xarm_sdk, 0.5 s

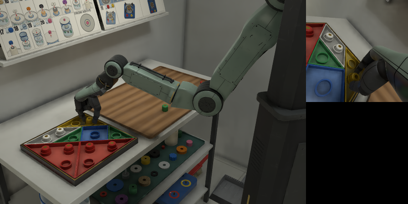R 399 547 39, 0 0 -100, 55 83 0, 14, tips 20 32 149, 21 76 151, 8 54 76, -14 52 68. Base. Camera -735 565 718, 85 -21 -48, -23 -97 1
arm.set_servo_cartesian([398.9, 547.3, 38.6, -179.8, -0.1, 146.3])
arm.set_gripper_position(105)
arm.move_thumb(19.5, 31.7, 148.9)
arm.move_index(20.8, 76.0, 150.6)
arm.move_middle(8.4, 54.1, 75.6)
arm.move_ring(-13.7, 52.1, 67.6)
base.move(0.0, 0.0, 0.0)

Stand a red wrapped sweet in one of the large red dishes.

arm.set_servo_cartesian([399.0, 547.5, 36.4, -179.9, -0.1, 146.3])
arm.set_gripper_position(231)
arm.move_thumb(19.4, 20.0, 148.9)
arm.move_index(18.9, 90.8, 150.1)
arm.move_middle(8.4, 52.6, 82.5)
arm.move_ring(-13.7, 50.9, 74.3)
base.move(-0.1, 0.0, 0.0)
